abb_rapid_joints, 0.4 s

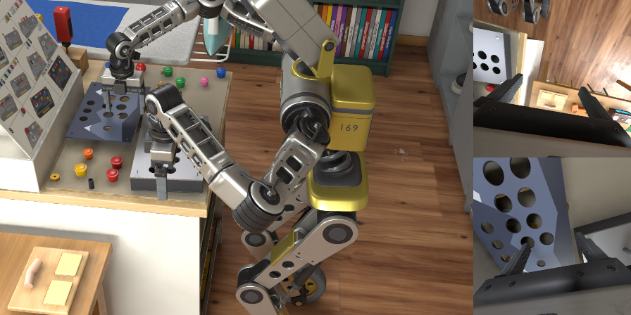R joints 111 12 -126 63 -56 73 130, 553 -103 932, -1 1 -100, -100 2 1, 90. L joints 114 72 -84 109 -72 114 -139, 358 340 1082, 1 0 -100, 0 100 0, 110. Torso joints 365. Base. Camera 160 1415 2071, 3 -76 -65, -100 -7 4
T_ROB_R: MoveAbsJ [110.6,12.3,-126.2,63.2,-55.6,73.4,130.1], vmax, fine, tool0;
T_ROB_R: g_MoveTo 89.7;
T_ROB_L: MoveAbsJ [114.0,71.6,-84.1,109.0,-72.5,114.1,-138.5], vmax, fine, tool0;
T_ROB_L: g_MoveTo 110.0;
Set_torso [364.8];
Set_base [0.0,0.0,0.0];

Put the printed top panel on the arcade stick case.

T_ROB_R: MoveAbsJ [108.9,11.9,-127.3,63.6,-56.9,71.2,130.8], vmax, fine, tool0;
T_ROB_R: g_MoveTo 68.6;
T_ROB_L: MoveAbsJ [113.9,71.0,-84.2,108.1,-72.6,114.2,-138.8], vmax, fine, tool0;
Set_torso [363.2];
Set_base [-0.4,-0.1,0.0];
